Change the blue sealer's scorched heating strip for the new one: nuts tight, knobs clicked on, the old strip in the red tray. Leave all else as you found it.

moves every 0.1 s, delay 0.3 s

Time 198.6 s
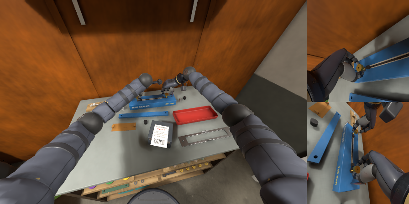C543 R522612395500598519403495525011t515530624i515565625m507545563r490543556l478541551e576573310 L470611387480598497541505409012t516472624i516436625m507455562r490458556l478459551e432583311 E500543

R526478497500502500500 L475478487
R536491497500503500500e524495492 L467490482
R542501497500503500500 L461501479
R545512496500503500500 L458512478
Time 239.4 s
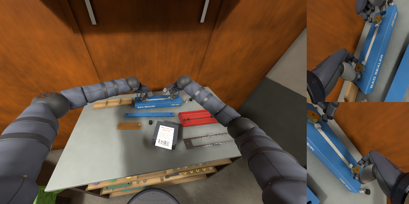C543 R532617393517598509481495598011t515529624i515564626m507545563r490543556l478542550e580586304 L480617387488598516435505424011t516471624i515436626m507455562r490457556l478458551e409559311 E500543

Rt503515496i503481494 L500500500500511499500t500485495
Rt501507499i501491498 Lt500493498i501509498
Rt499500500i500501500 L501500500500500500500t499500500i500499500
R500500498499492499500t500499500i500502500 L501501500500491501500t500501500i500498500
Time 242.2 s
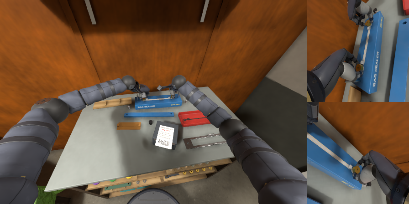C543 R532617393519598505502495600010t515529624i516565625m506544567r490540559l479540554e573589305 L480617387491598518421504439010t516471624i515435625m507456568r491460560l479460554e407565310 E500543

Rt500502500i500498500m500500501r500499501l500499501 L501499500500500500500t499498500i500502500m500500501r500500501l500500501
R500499499499499499500t500499500i500501500m500500502 Lt500501500i500499500
Rt500498500i500502500r500500501 Lt500502500i500497500
R500500500t500497500i500502500 Lt500502500i500496500
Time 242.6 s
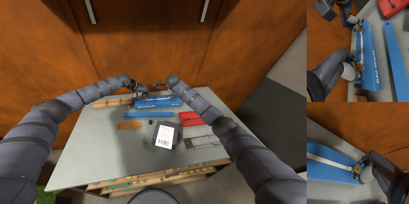C543 R532617393519598502517495598011t515528624i516565626m506544565r490540558l479540552e569588306 L480617387495598519413505451011t516472624i515435625m507457566r491460559l479460553e407566310 E500543

hold
Rt500499500i500501500 L500500500i500499500
R500500499500494500500t500499500i500501500m500500503r500500503l500500503 L500500500500494500500
R499500499500480500500t500499500m500500505r500500504 L500500500500480500500e501511498
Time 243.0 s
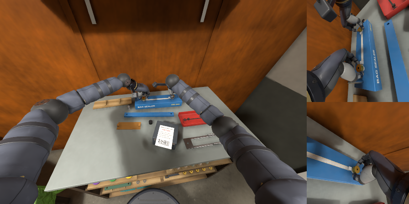C543 R532617393520598501516495599015t515526624i516568626m506544567r491540559l478540553e568588306 L480617388495598519413505451016t516474625i515431626m507456567r491460560l479460554e407566310 E500543

R500500499500468500500m500500505r500499503l500500503 L501500500500467500500t499501500m500500503r500500502l500500502e506524497
R502500498500460501500t500499500m500500502r500500502l500500503 L502500500500459500500m500500505r500500503
R502500498500454501500i499501499m500500502r500500502 L501499502500454500500t499501500m500500502r499500504
R502499499500453501500m500500502 L501499502500453500500m499500502l500500502
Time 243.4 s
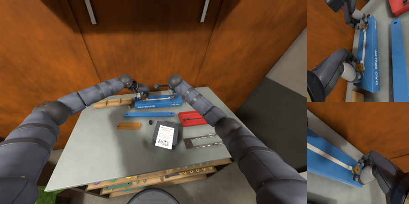C543 R532617393519598506490495599017t515525624i516569626m507544571r491540562l478540556e575589304 L480618387490598517429505430016t516475625i515431625m507457568r491460560l479460555e409571309 E500543

R502500500500454501500r500500502l501500501 L501500502500454501500m499500502r500500502
R502499500500454501500 L501500502500454501500r500500502l500500502
R502499500500454501500r499500502 L501500501500454501500t500498500i500501500m500500502r500500502l501501502e548494510
R501499500500466501500t500504500i500497500 L500500500500466501500t500494500i500505500
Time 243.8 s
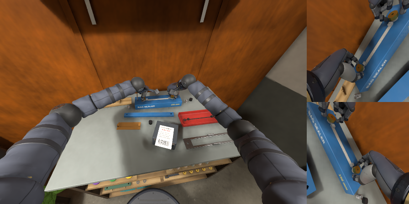C543 R532618393511598516430496571018t515524624i515570625m507543574r491540564l478539559e583587302 L480617388482598507489505401017t515476625i515430625m506457572r490460564l478460557e420573313 E500543

R500499500501485501500 L500499500500484501500
Ri500497500 Lt500498500i500506500
Rt500499500i500496500 L499500499500501501500t500495499i500505499
R499500500500512500500 L499500499500513501500t501489497i502511497m500499498r500500497l500500498
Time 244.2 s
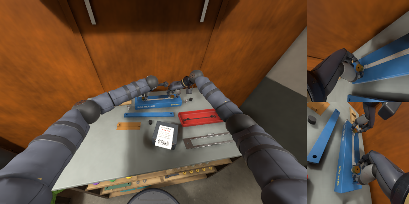C543 R532617393501598520405495531014t515527624i515568625m507543574r490540566l479539559e580583305 L480617388481598498536505407013t515473625i515433626m506457574r490460566l479461559e434572315 E500543

R498500500499530500500t501500500i500501500 L499500499500530500500t501483494i502517494m500500497
R498500499500542499500t501508499i501495499m500500499r500501499e507517489 L499500498500541500500t501483494m500500497r500500497l501500497
R498500500500546499500t502514497i502488497m500500497r500500497l500500497 L498499498500546500500t500482495i502517495m500500497r500500497
R498499501500548500500t501516495i502484495 L498499498500548499500m500500497r500500497l501499498e458497489
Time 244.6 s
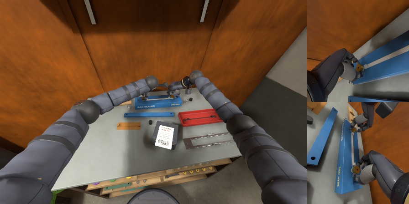C543 R532617393505598518413495550015t515526624i515567625m507544574r490540566l479539559e582585303 L480617388480598502516505401011t516471624i515435625m506456572r490460564l479461558e428573314 E500543

R498500502501548500500m500500497r500500497 L497499499500548499500m500500497r500500497l500500498
R499499502501546500500t502515496i502484495m500500497r500500497l501501498 L497499499500546499500m500500497r500500497l500500498e474492492
R499499502500541500500m500500497l501501498 L497499500501542499500
R500499501500537500500m500500497r500500497l501501498 L498499501501537499500t499483495m500500497r500499497l500499498
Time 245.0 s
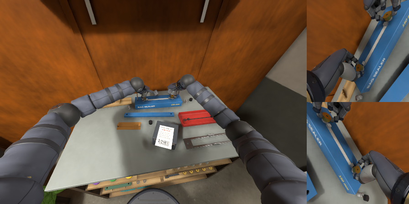C543 R532617393516598511465495594010t514529623i516565625m507544571r490540563l479540556e579590302 L480617387485598513449504414010t517471624i515435625m506456568r490460561l479460555e412572310 E500543

R500499500501523499500i502485496m500500497l500500498 L499499501501523499500
R500499500500509499500t502512497i501488497 Lt498486496i502514496
R501499500500501500500t501505499i500495499m500500501r500500501l500500501 Lt499494499i501505499m500500501r500500501
R501499500500497500500t500499500i500500499m500500502 L500499501500498500500t500501500i500499500l500501501
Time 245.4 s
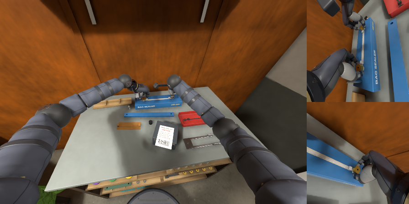C543 R532618393519598502515495599010t514530624i516565625m507544567r490540560l479541554e568590306 L480617387495598519414505450010t517471625i515435625m506456565r490459557l479460552e408571309 E500543

R501499499500485500500t500498500i501502500 L500499501500486500500t500501500i500498500r500501501
R501500499500471500500t500497500i501502500 L500500501500471500500t500502500i500497500m500500501
R501500498500462500500i500501500 L501500501500462500500t500503500i500497500
R501500498499457500500 L503500501500457500500
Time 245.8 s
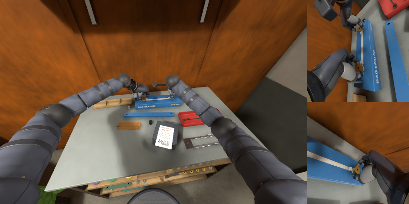C543 R532617393519598504507495600013t515528624i516567625m507544568r490540561l478541555e570590305 L480617387493598519418505443013t517473625i515433626m506456566r490460558l478461553e408571309 E500543

R501501499499454501500 L502500502500454500500t499502500m500500502r500500502l501500502
R501500499500453501500 L502500501500453500500m500500505
R502500499500454501500t500499500m500500503r500500502l500499502 L501500501500453500500t498501500m500500506r500499504l500499504
R502500500500454501500t500498500i499501500m500500505l501498503 L501500501500454500500m500500502r500500504l500500503
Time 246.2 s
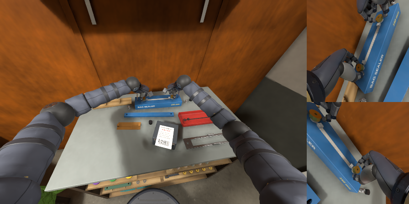C543 R532617393514598513448496586015t515526624i516568625m507544568r490540561l478541555e581590302 L480617388484598511466505406017t517476625i515430626m506456567r490460559l479461554e414571312 E500543

R501499500500460501500t500505500i499497500m499500506r500501505l501499504 L501500501500460501500t499493500i500507500m500500504r500500505l500500504
R500499500500477501500t501504500i500501500 L501500500499477501500t500493500
Rt500504500l500500502 Lt500494500i500507500
Rt501502500i501497500 L499500499500500500500t500497499i500504499
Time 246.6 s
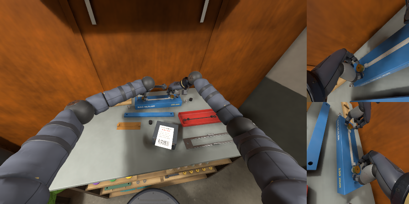C543 R532617393503598519407495537015t514526624i515568625m507543573r490540564l479539558e580584305 L480617388480598499530505405016t515475625i515431626m507457572r491460564l479461558e432572315 E500543

R499500499500506500500t501507498i501490498m500500498r500500498l500500498 L499500499500506500500t501490497i502510497m500500498r500500499l500500499
R498500500500523500500t502514496i502485496m500500497r500500497 L499501499500522500500t502484495i503516495m500500497r500500497l500500497
R498500500500538499500m500500497r500500497l501500497 L500500498500538500500t502481494i503519494m500500497l501500497e458499494
R498500500500544500500t501510497i500491498m500500497r500500497l501501497 L499499497500545500500t501481494i502517494m500500497r500500497
